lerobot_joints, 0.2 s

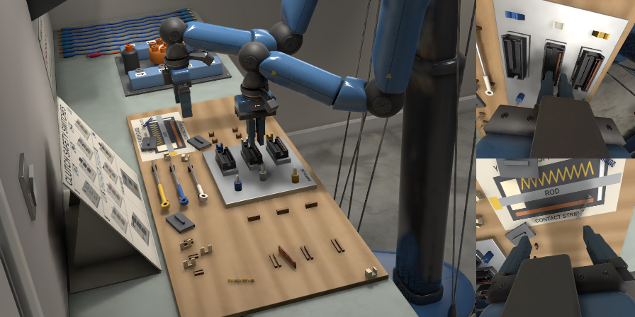R joints 3 16 93 0 -109 -3, 528 -239 94, 0 0 -100, 0 -100 0, 94. L joints -31 1 112 -1 -110 -60, 392 36 91, 5 0 -100, -100 0 -5, 12. Torso joints 782. Base. Camera 754 1454 890, -19 -84 -50, -96 26 -8
{"right_j1.pos": 2.9, "right_j2.pos": 16.1, "right_j3.pos": 93.1, "right_j4.pos": 0.0, "right_j5.pos": -109.3, "right_j6.pos": -2.9, "right_grip.pos": 100, "left_j1.pos": -30.7, "left_j2.pos": 1.0, "left_j3.pos": 112.1, "left_j4.pos": -1.3, "left_j5.pos": -110.5, "left_j6.pos": -59.9, "left_grip.pos": 13, "t1.pos": 781.7, "forward.pos": 0.0, "left.pos": 0.0, "turn_left.pos": 0.0}

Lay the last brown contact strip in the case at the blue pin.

{"right_j1.pos": 2.9, "right_j2.pos": 16.1, "right_j3.pos": 93.2, "right_j4.pos": 0.0, "right_j5.pos": -109.3, "right_j6.pos": -2.9, "right_grip.pos": 100, "left_j1.pos": -25.1, "left_j2.pos": -0.3, "left_j3.pos": 115.2, "left_j4.pos": -1.3, "left_j5.pos": -112.7, "left_j6.pos": -64.1, "left_grip.pos": 13, "t1.pos": 781.6, "forward.pos": 0.1, "left.pos": 0.1, "turn_left.pos": 0.0}
